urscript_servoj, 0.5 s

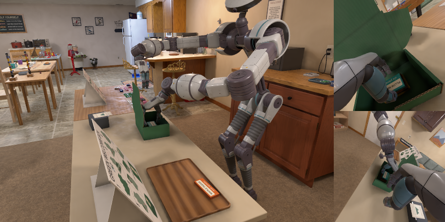R joints 105 58 -85 96 112 -61 -49, 711 -230 237, 0 0 -100, 16 99 0, 34, tips 22 31 153, 29 86 154, 6 86 155. L joints 89 32 -88 100 30 -69 75, 756 9 60, 3 0 -100, -100 6 -3, 61, tips 21 -16 153, 30 -97 155, 5 -96 155. Torso joints 475. Base. Camera 1126 1207 586, -35 -87 -35, -93 38 -2
servoj([1.8298, 1.0045, -1.4885, 1.6841, 1.9569, -1.0690, -0.8631]) # right
rq_move(182) # right
set_thumb([0.022, 0.031, 0.153]) # right
set_index([0.029, 0.086, 0.154]) # right
set_middle([0.006, 0.086, 0.155]) # right
servoj([1.5618, 0.5584, -1.5420, 1.7504, 0.5256, -1.2118, 1.3120]) # left
rq_move(125) # left
set_thumb([0.021, -0.016, 0.153]) # left
set_index([0.030, -0.097, 0.155]) # left
set_middle([0.005, -0.096, 0.155]) # left
set_torso([0.475])
set_base([0.000, 0.000, 0.0000])

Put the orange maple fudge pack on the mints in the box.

servoj([1.8286, 1.0027, -1.4902, 1.6845, 1.9548, -1.0676, -0.8610]) # right
rq_move(183) # right
set_thumb([0.022, 0.031, 0.154]) # right
set_middle([0.006, 0.086, 0.154]) # right
servoj([1.6693, 0.6544, -1.4901, 1.8990, 0.6590, -1.3134, 1.2774]) # left
rq_move(130) # left
set_thumb([0.021, -0.019, 0.153]) # left
set_middle([0.005, -0.098, 0.155]) # left
set_torso([0.476])
set_base([0.000, 0.000, 0.0002])
